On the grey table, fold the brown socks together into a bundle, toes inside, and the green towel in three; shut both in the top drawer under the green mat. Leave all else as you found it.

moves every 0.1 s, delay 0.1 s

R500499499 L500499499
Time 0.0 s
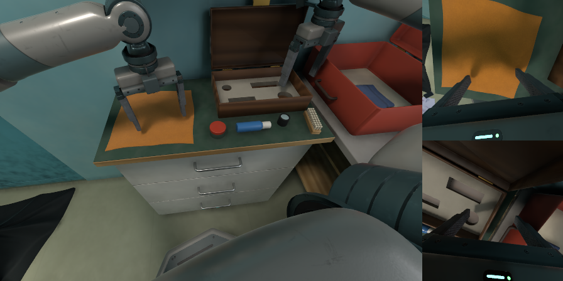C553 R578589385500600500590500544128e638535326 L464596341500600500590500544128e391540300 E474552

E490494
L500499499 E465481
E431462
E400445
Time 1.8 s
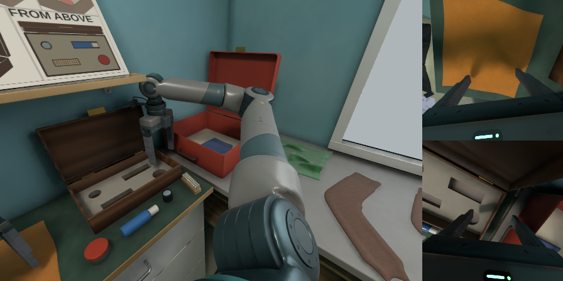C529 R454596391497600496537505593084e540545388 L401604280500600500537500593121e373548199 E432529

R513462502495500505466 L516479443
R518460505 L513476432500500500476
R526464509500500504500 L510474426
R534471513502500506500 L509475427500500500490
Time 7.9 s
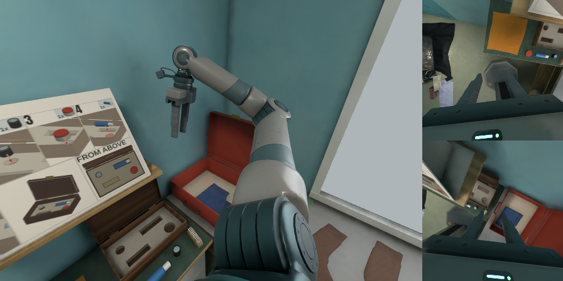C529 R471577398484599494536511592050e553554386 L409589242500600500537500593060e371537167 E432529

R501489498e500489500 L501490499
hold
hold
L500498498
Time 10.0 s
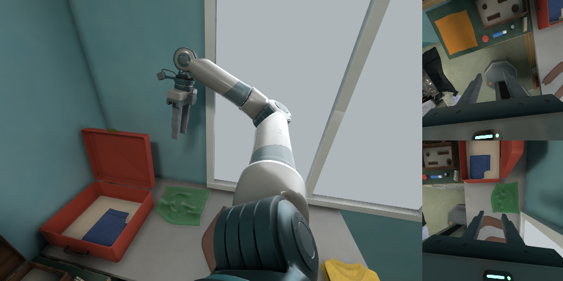C529 R471578397484598494536512592050e560555384 L409590241500600500537500593060e372538170 E432529

B467487430
R499499498 B470488437
B475489445
R500499498 B479490454
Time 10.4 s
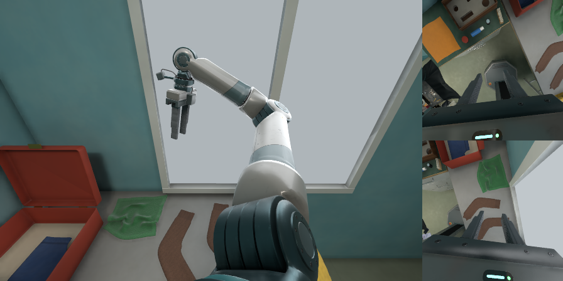C529 R470578397483598494536512592050e553554385 L408591241500600500537500593060e371538166 E432529

B483492464
B488494475
B494497486
hold
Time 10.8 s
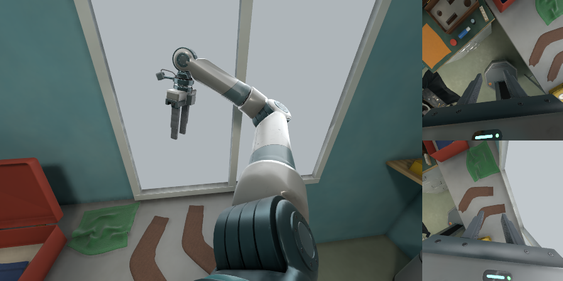C529 R470578397483598494536512592050e552554385 L408591241500600500537500593060e370538166 E432529

hold
hold
hold
hold
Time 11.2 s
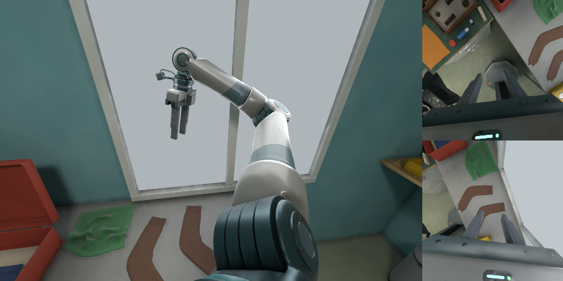C529 R470578398484599494536512592050e554554386 L408591242501600500537500593060e372538167 E432529

L503498499
hold
hold
hold
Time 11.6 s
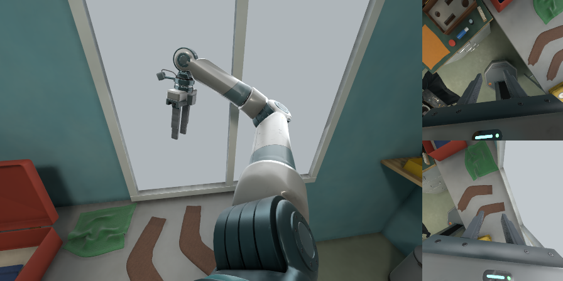C529 R471578398484598494536512592050e553555385 L409590242500600500537500593060e371538167 E432529

hold
hold
hold
E506502
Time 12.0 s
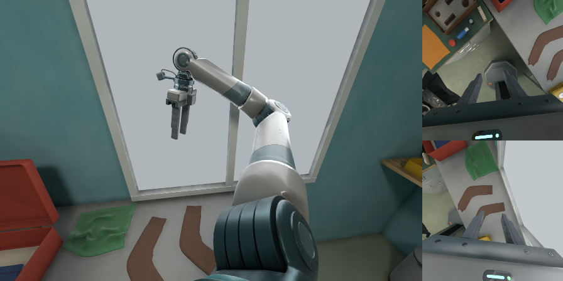C529 R471578398484598494536512592050e553555386 L409591242500600500537500593060e371538167 E432529

E526511
E557525
E592540
E620552
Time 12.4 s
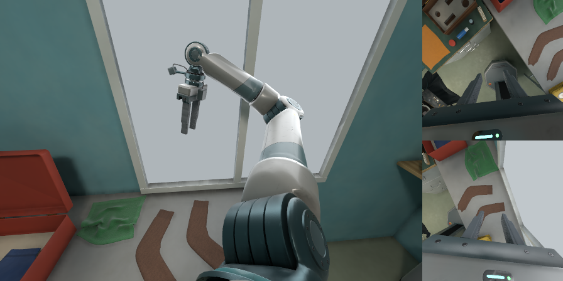C533 R494577401483598496548512587050e574553378 L411589254500600500549500587060e364537185 E440532

E638559
E643562
E634558
E611548
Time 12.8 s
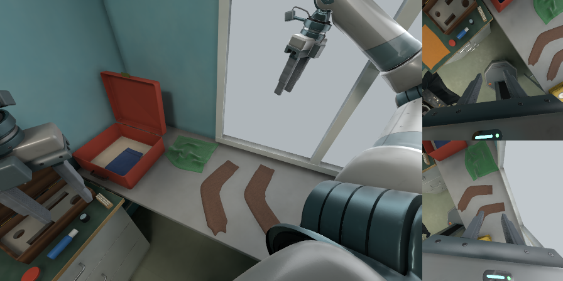C545 R577572386483598505584512553050e637549328 L435585296500600500585500553060e361532258 E468545

E578534
hold
hold
hold
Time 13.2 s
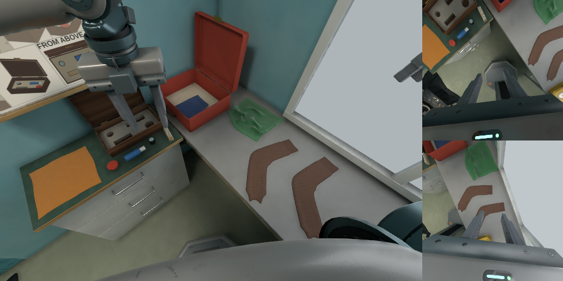C555 R632569347486598511598512517050e664545270 L466581319500600500599500516060e383529312 E491554

hold
hold
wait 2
R493503499 L494509498501502502500
R487508500500500499500 L489520497502505504500
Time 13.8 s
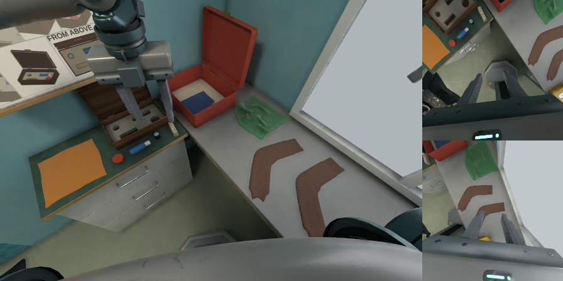C555 R635569344487598511598512515050e665545267 L468581320500600500599500514060e385529315 E492555

R478515500499500499500 L480538497503510507500
R470521501 L474551496504514509494
R461527502499500498500 L468563496505517511500e492522498
R455532502499500498500 L465570495505518513500e491522498
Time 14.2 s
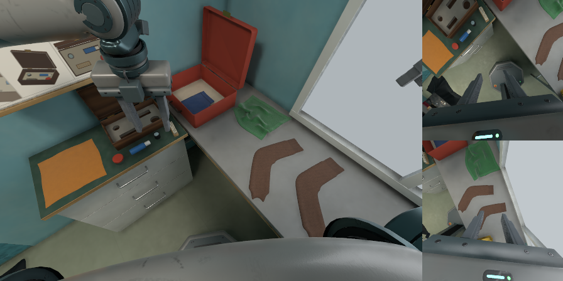C555 R628574345488599510598511515050e665545268 L463593320493600503600507504054e383536315 E492555

R451535502498500498500 L463573495506519514500
R449537502498500499495 L462574494506519514494
R449538503498500499500 L463573495506520514500
R449538503498500499500 L463574495506520514500
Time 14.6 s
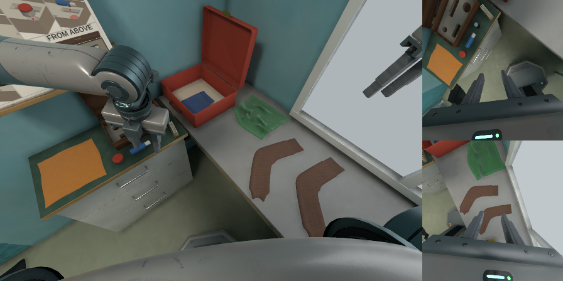C555 R615583346490599508599508514050e664542271 L453613319481598511597520487048e381542315 E492555

R449538502499500498500e489482529 L463574495506520514500
R448537502499499498500 L463573495506520514495
R448537502499499498500 L464573495506520514500e496548491
R448537502498500499500 L465573495506520514500e497547490
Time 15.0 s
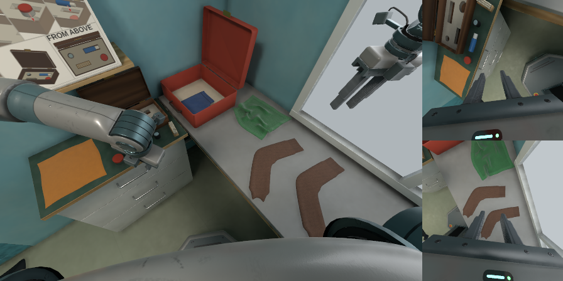C555 R599596347493600507599506514045e661538280 L441637318470593522588536468043e379558313 E492555

R449538502498500499500 L465573496506520514500e498545489
R449538502498500499492 L465573496506520514492e499544488
R449538502499500498500 L465573497506520514500e500543487
R449538502499500498500 L466573497506519514500e494553476
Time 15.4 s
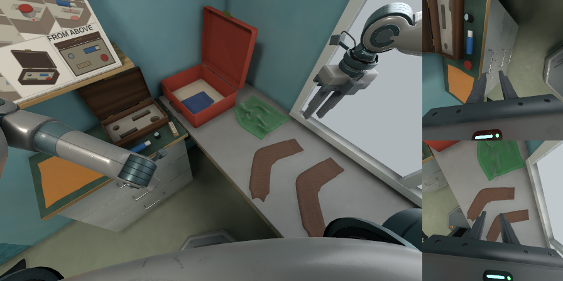C555 R584608348495600504599504514037e654532294 L431660317462586534573551454035e379573310 E492555

R449537502499500498500 L466573501508518514500e488565461
R449538502 L467572504510516515500e485574448
R449537502498500499500 L467571511514512517500e491579441
R450536502498500499500 L468568518518509518500e501579439
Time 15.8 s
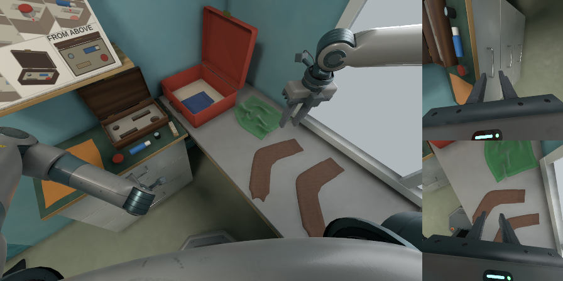C555 R566622350498600503599502514037e639530314 L419687318456575550551567446035e376598296 E492555

R454533503 L470564523521505519500e513575443
R460530502499500499500 L473557525521503518500e523568452
R468524501 L479546522519501515500e526555462
R477517501500499499500 L485533517515501511500e525540475
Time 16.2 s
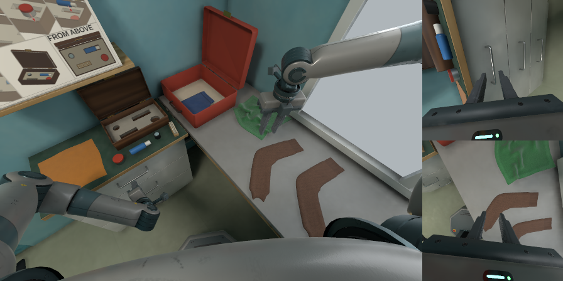C555 R552633351500600500599500514037e626532328 L410707325447552566532585459035e382620280 E492555

R486510500 L491519510509500507500
L496509506505500503500
R497501499500500500500 L498503502
hold
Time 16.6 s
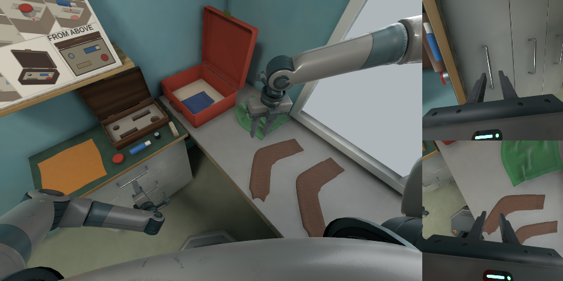C555 R548636351500600500599500515037e622534331 L407714328443541571525591468035e386626276 E492555

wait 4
R501500499 L500499500
hold
hold
hold
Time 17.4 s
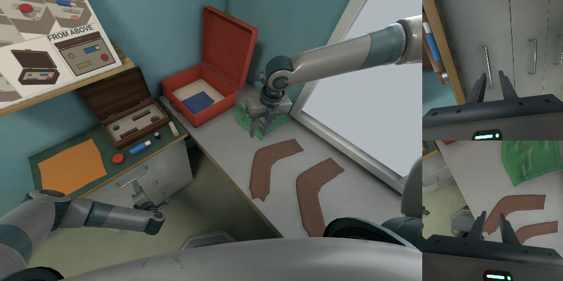C555 R547636351500600500599500515037e622534331 L407714328443541572525591468035e386626276 E492555

R500499499 L495500506
L490500512
L485502518
L484505519
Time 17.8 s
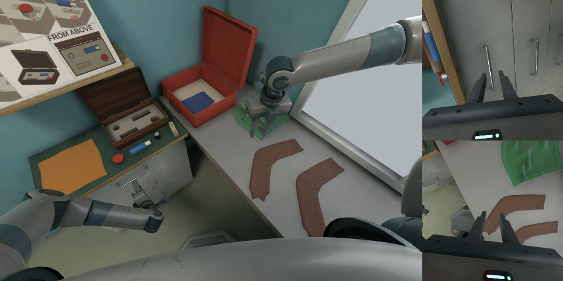C555 R548637351500600500599500515037e622534331 L405714332443540572525591468035e385625277 E492555

L485507518
L487507515500500500481
L491505511
R500499499 L495503506500500500483
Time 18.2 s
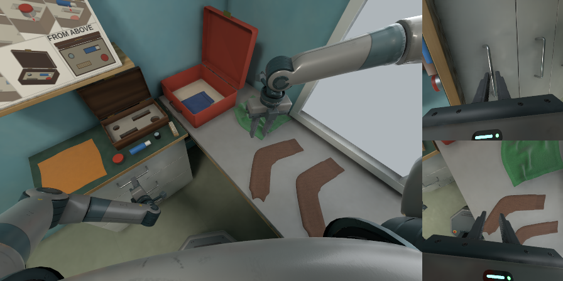C555 R548636351500600500599500515037e622534331 L400717337443540572525592468016e385625278 E492555

hold
hold
L499501500
hold
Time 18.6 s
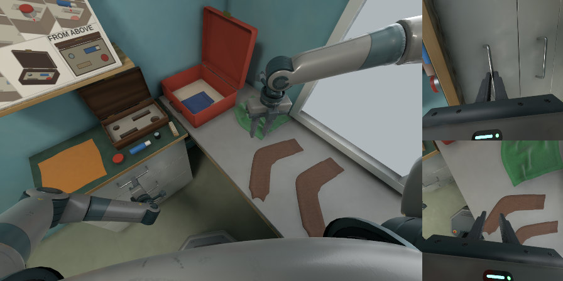C555 R547637351500600500599500515037e622534331 L400717338443540572525592469010e385625278 E492555

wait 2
L500501499
L505501494499500499500
L511500486
L520500474
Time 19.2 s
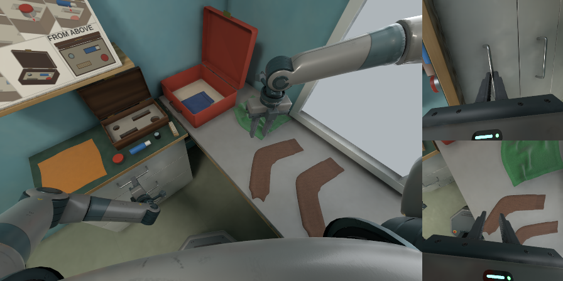C555 R547637351500600500599500515037e622534331 L400717337443540572525592469010e385625278 E492555

L530500461
L538500452
L542499447
L543499445
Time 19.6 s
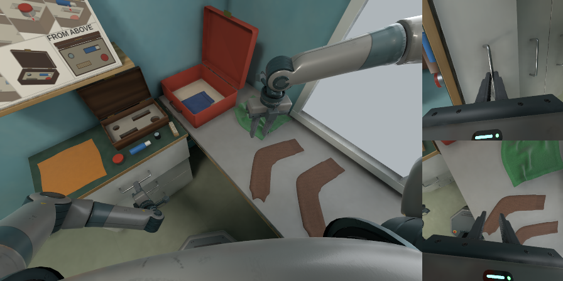C555 R548636351500600500599500515037e622534330 L407717329443540572525592469010e387628274 E492555

L544499445
L543499445
L544499445
L544499445
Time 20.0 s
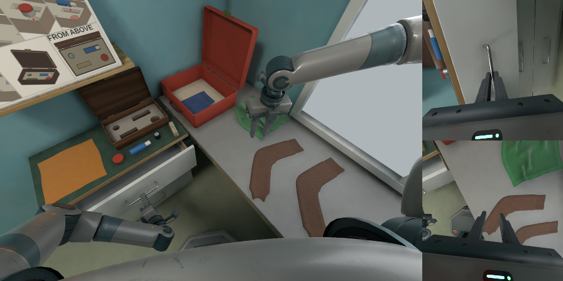C555 R548636351500600500599500515037e622534330 L421717311443540571525592469010e394637266 E492555

L544499445
L541499449
L536498455
L530498463
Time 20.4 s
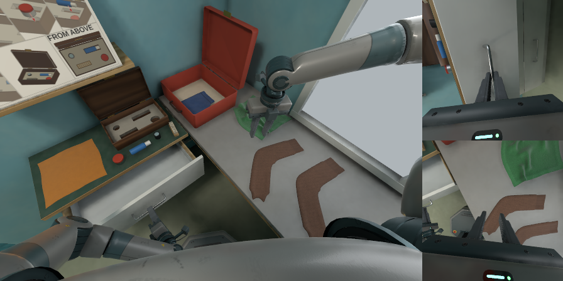C555 R548636351500600500599500515037e622534331 L431717298443540571525592469010e400643261 E492555

L524498470
L517498479
hold
hold
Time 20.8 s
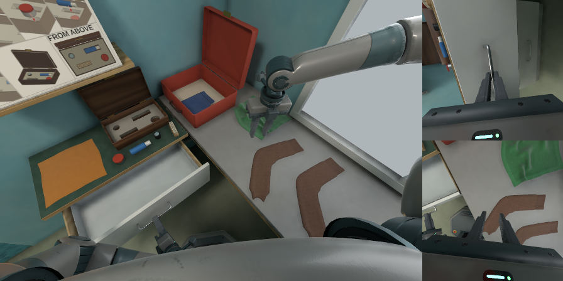C555 R548636351500600500599500515037e622534331 L439717288443541571525591468010e404648248 E492555

hold
hold
L500499499500500500500
hold
hold
